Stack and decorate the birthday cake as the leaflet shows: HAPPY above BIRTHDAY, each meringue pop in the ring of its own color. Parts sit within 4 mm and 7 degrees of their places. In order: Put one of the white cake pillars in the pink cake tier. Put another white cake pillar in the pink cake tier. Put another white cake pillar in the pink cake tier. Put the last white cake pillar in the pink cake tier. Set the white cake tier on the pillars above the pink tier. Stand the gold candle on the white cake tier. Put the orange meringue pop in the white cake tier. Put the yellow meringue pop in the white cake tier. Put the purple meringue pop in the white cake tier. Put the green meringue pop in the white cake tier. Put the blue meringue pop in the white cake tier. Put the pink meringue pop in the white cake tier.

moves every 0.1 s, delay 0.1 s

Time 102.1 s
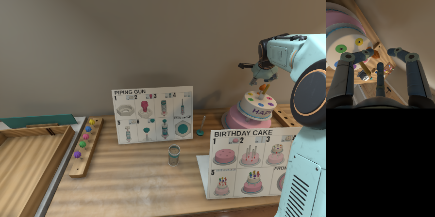C542 R614581399542576549567437540037t500474646i523513647m477513646e562528286 E494542

R455471513493484498500
R452474510494484498500
R450478507494484498500
R448482503495485499500
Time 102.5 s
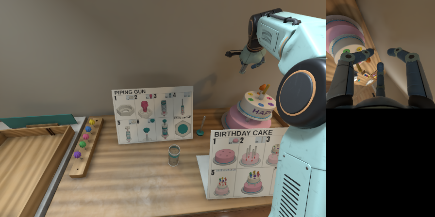C542 R594569404533580551552440560037t500474646i523513647m477513646e557529288 E494542

R446485500495485499500
R446488496496486499500
R447492493496487499500
R447495491497488500500t500499500m500501500
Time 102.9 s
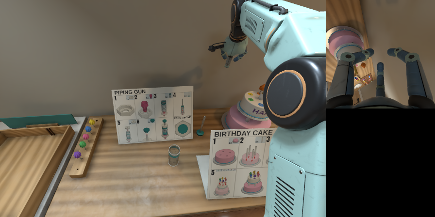C542 R570563403524582551536443574037t500474646i523513647m477513646e551527286 E494542

R446497489497488500500
R446499487497489500500
R446501486497490501500
R447502485498490501500
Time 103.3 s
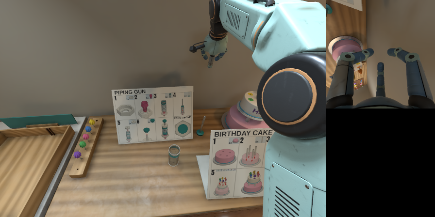C542 R546562398516585551522447582037t500473646i523513647m477514646e545524281 E494542

R448503484498490500500
R448505483498490500500
R448506484498490501500
R448506483498490501500
